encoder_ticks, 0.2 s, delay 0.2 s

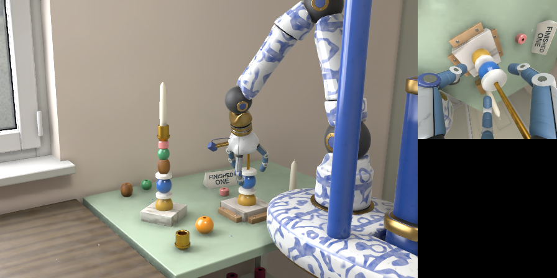R joints 1 11 33 138 -46 41 125, 370 68 142, 22 -32 -92, 52 -76 39, 81, tips 0 -48 147, 42 24 147, -42 24 147. Torso joints 540. Base. Camera -719 966 613, 79 -55 -26, -57 -82 1
2054,2168,2420,3622,1521,2519,3472,81,0,-48,147,42,24,147,-42,24,147,540,0,0,2048

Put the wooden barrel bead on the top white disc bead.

2065,2015,2449,3587,1739,2607,3218,60,0,-35,145,29,17,145,-29,17,145,540,0,0,2048
